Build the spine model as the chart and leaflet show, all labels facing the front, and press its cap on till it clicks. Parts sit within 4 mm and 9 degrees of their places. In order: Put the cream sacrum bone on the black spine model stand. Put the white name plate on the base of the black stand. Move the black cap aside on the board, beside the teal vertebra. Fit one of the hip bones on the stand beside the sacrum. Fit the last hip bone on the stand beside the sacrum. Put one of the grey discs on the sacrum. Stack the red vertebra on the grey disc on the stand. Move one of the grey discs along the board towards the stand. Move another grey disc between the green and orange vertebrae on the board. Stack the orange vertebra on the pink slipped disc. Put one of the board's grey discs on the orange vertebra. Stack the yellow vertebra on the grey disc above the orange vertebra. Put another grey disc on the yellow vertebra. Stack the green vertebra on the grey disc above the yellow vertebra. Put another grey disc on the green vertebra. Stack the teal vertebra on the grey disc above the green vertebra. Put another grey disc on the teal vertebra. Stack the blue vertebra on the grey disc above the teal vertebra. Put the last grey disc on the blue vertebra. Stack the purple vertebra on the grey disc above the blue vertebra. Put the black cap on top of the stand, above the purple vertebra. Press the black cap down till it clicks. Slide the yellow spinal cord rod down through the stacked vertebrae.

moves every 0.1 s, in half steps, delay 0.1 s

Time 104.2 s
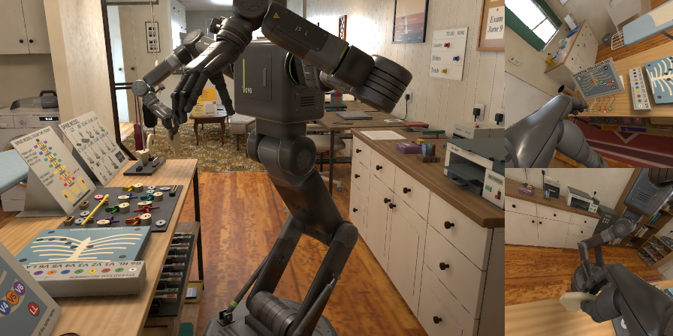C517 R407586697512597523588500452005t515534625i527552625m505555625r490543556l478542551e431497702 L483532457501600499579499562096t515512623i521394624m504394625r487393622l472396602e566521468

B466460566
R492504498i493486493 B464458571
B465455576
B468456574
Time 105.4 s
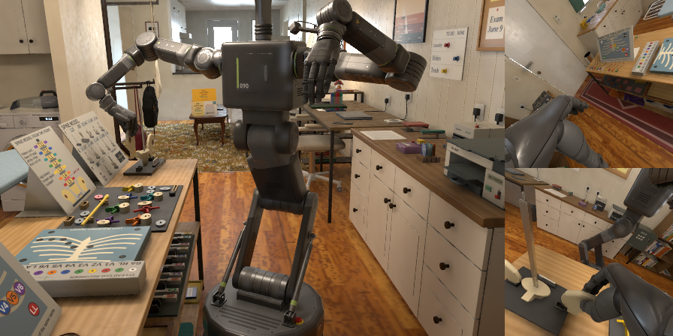C517 R367586690501596526600500494005t515534625i523553626m505554625r490543556l478542551e387497707 L539532506501600500544499590096t515512623i521394624m504394625r487393622l472396602e608521552

hold
hold
hold
hold
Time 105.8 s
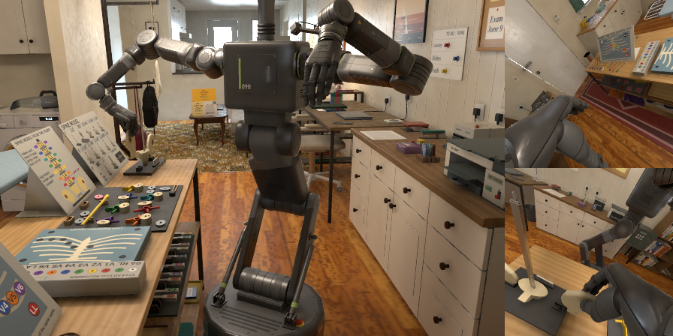C517 R367587692502597526600499494005t515534625i523553626m505554625r490543556l478542551e387497707 L537531507501600499545500589096t515512623i521394624m504394625r487393622l472396602e607521551

Rt503525490
hold
hold
hold
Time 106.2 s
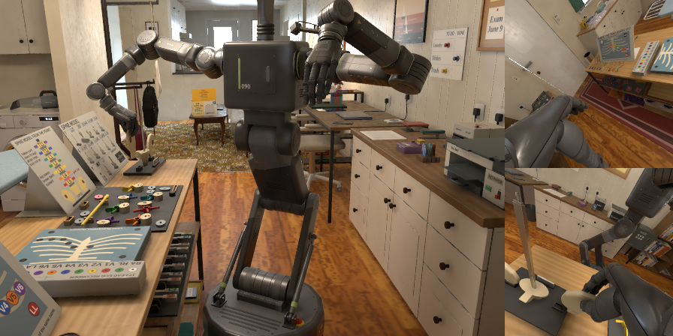C517 R367586691502597526600500494005t515534625i523553626m505554625r490543556l478542551e387497707 L538532506501600500545500589096t515512623i521394624m504394625r487393622l472396602e608521552

R495508503 L492498503
R498512504502500499500
R500524510506502498500
R499534516509502499500
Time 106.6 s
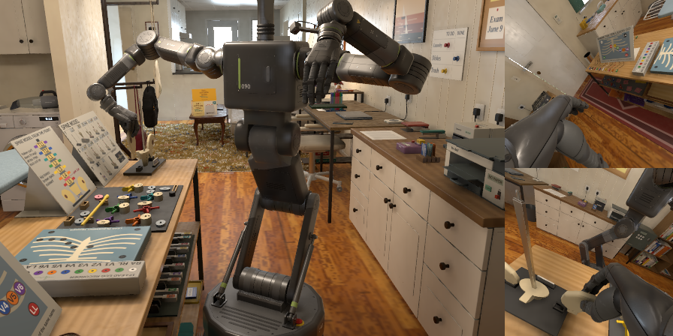C517 R368588692502596527600499494005t515534625i523553626m505554625r490543556l478542551e387498706 L537531507501600499545500589096t515512623i521394624m504394625r487393622l472396602e607521551

R499534516508500497500
R496526512506500498500
R496516505
R496510501
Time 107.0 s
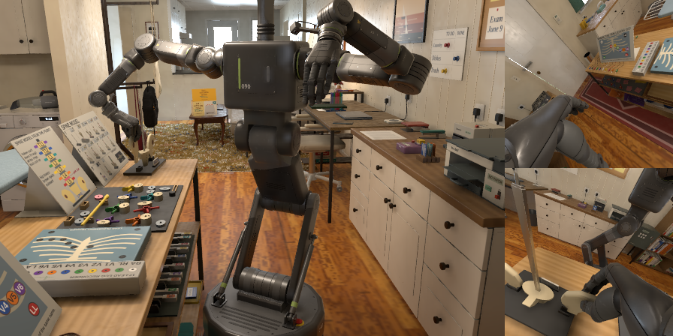C517 R368594695504595531600498493005t515534625i523553626m505554625r490543556l478542551e385501705 L537531507501600500545500589096t515512623i521394624m504394625r487393622l472396602e607521551

hold
hold
hold
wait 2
R493504500502500499500
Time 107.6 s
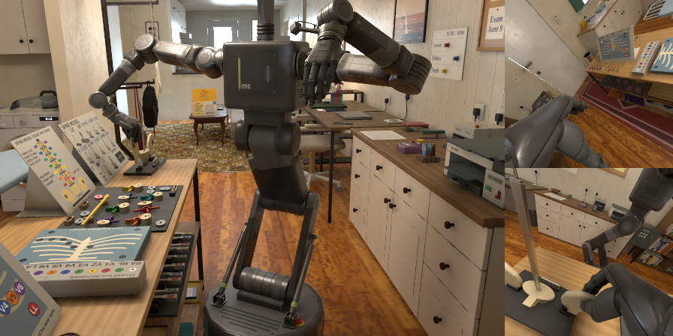C517 R369594695504595532600499493005t515534625i523553626m505554625r490543556l478542551e385501705 L537531507501600500545500589096t515512623i521394624m504394625r487393622l472396602e608521551

R494504502
R495506503
R496510508501502502500
R497516514501506502500
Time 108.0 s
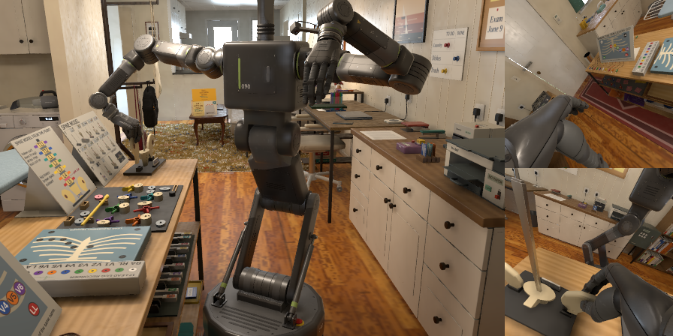C517 R369595697504594532600499491005t515534625i523553626m505554625r490543556l478542551e385501705 L537531507501600500545500589096t515512623i521394624m504394625r487393622l472396602e608521551

R497520517503506501500
R495516513503504501500
R495510506
R494510502
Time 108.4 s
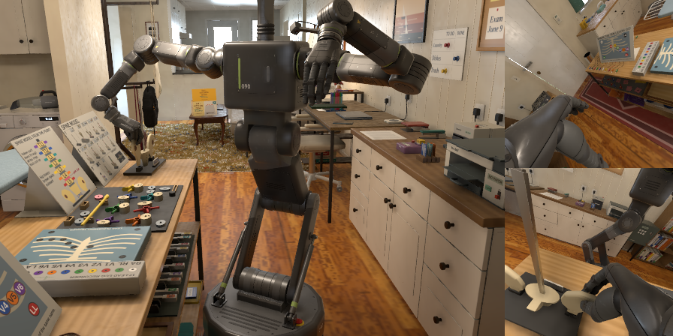C517 R369597699505594533599499488005t515534625i523553626m505554625r490543556l478542551e385502705 L537531507501600500545500589096t515512623i521394624m504394625r487393622l472396602e608521551

R494514499
R494516499
R494514499
R494510499
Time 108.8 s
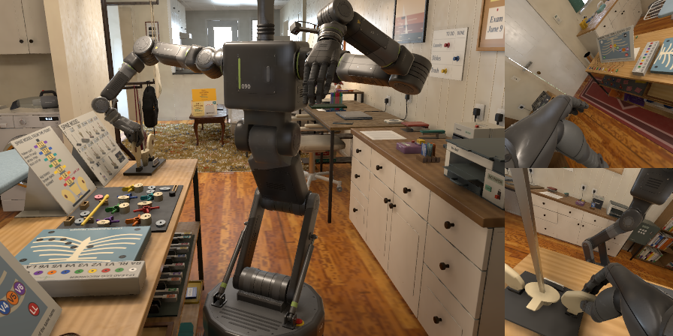C517 R369600699505594533599499489005t515534625i523553626m505554625r490543556l478542551e384504704 L537531507501600500545500589096t515512623i521394624m504394625r487393622l472396602e608521551

hold
hold
Rt503524490i496482491m501492496
hold
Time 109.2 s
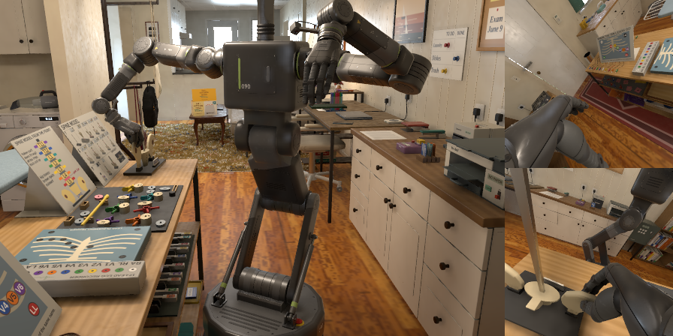C517 R369600699504594533599499489005t515534625i524552625m506554625r490543556l478542551e384504704 L537531507501600500545500589096t515512623i521394624m504394625r487393622l472396602e608521551

hold
R491502501
hold
hold
